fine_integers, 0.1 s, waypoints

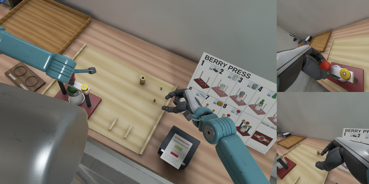R 468 -101 225, -15 73 -67, 98 19 0, 15, tips 15 25 125, 15 68 126, 7 44 74. L 394 262 194, 0 0 -100, -61 -79 0, 34, tips 16 -22 124, 21 -72 126, 4 -72 125. Camera 50 -179 960, 47 21 -86, 49 -87 5
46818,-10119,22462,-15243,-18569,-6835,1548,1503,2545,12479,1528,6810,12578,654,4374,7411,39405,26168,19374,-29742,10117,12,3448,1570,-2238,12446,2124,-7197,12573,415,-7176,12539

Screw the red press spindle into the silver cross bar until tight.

46823,-10128,22464,-15354,-18493,-6901,1595,1487,2558,12479,1513,6807,12578,567,4387,7436,39377,26113,19426,-26215,17295,44,1864,1639,-3509,12167,2058,-6398,12401,416,-6735,12381
